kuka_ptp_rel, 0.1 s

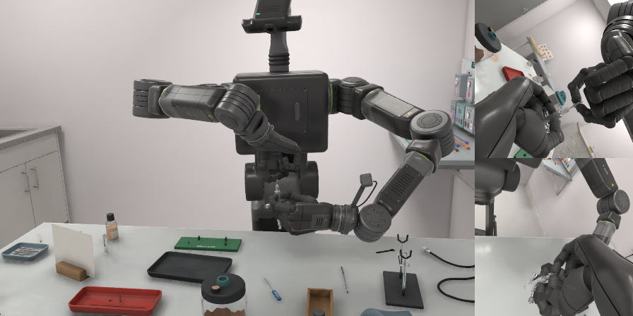R joints 99 22 -97 72 141 -84 -83, 444 -29 210, -7 6 -100, -64 76 9, 0, tips 18 37 105, 19 53 107, 6 44 69, -10 40 61, -21 40 55. L joints 78 28 -114 75 -147 -57 -38, 436 -40 176, -65 -73 21, -75 67 2, 0, tips 18 -36 106, 19 -55 108, 7 -45 62, -11 -43 55, -23 -42 51. Torso joints 369. Base. Camera 1377 -72 502, -97 -5 -24, -4 100 -4

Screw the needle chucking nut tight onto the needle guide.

R: PTP_REL {A1 1.17, A2 2.54, A3 -1.36, A4 4.30, A5 -1.24, A6 6.22, A7 6.56}
R: SET_middle({middle_x 0.0, middle_y 0.0, middle_z -1.0})
L: PTP_REL {A1 -0.06, A2 -0.03, A3 -0.01, A4 -0.07, A5 -0.01, A6 -0.04, A7 -0.03}
